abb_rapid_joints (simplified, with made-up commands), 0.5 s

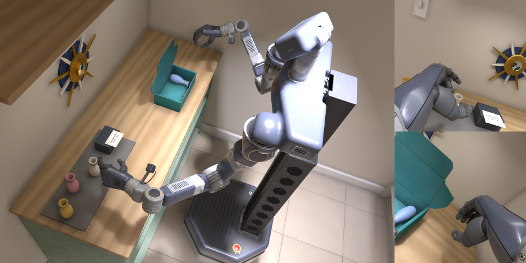R joints 84 37 -38 92 70 -75 -43, 474 -473 176, 41 9 -91, 89 18 42, 24, tips 15 27 124, 21 66 125, 4 66 126, -12 67 122, -28 69 109. L joints 11 20 38 90 64 -71 -13, 556 336 181, 57 -71 -41, -82 -46 -35, 36, tips 15 -12 124, 15 -81 125, 7 -44 74, -10 -40 66, -22 -39 59. Torso joints 582. Base. Camera 192 903 1234, 8 -62 -78, -94 -31 14
T_ROB_R: MoveAbsJ [83.8,36.7,-38.3,92.0,69.7,-74.9,-43.4], v10, fine, tool0;
T_ROB_R: g_MoveTo 23.9;
T_ROB_R: Set_thumb [14.5,27.3,124.4];
T_ROB_R: Set_index [21.0,66.1,125.2];
T_ROB_R: Set_middle [4.1,66.2,125.5];
T_ROB_R: Set_ring [-12.4,67.0,121.7];
T_ROB_R: Set_little [-27.7,69.1,109.4];
T_ROB_L: MoveAbsJ [11.2,20.3,38.4,89.7,64.3,-71.5,-12.9], v10, fine, tool0;
T_ROB_L: g_MoveTo 35.7;
T_ROB_L: Set_thumb [15.0,-11.7,124.1];
T_ROB_L: Set_index [15.1,-81.4,125.2];
T_ROB_L: Set_middle [6.5,-43.6,74.0];
T_ROB_L: Set_ring [-9.8,-40.1,65.9];
T_ROB_L: Set_little [-21.6,-39.3,59.5];
Set_torso [582.2];
Set_base [0.0,0.0,0.0];

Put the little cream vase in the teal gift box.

T_ROB_R: Set_thumb [14.6,27.0,124.4];
T_ROB_R: Set_index [21.0,66.3,125.2];
T_ROB_R: Set_middle [4.1,66.3,125.7];
T_ROB_R: Set_ring [-12.5,66.9,121.8];
T_ROB_R: Set_little [-27.6,69.3,109.1];
T_ROB_L: MoveAbsJ [7.7,19.5,40.3,85.8,56.3,-58.7,4.4], v150, fine, tool0;
T_ROB_L: g_MoveTo 35.8;
T_ROB_L: Set_thumb [15.1,-11.4,124.0];
T_ROB_L: Set_index [15.1,-81.5,125.2];
T_ROB_L: Set_middle [6.6,-43.6,74.1];
T_ROB_L: Set_ring [-9.9,-40.0,65.5];
T_ROB_L: Set_little [-21.0,-39.5,59.1];
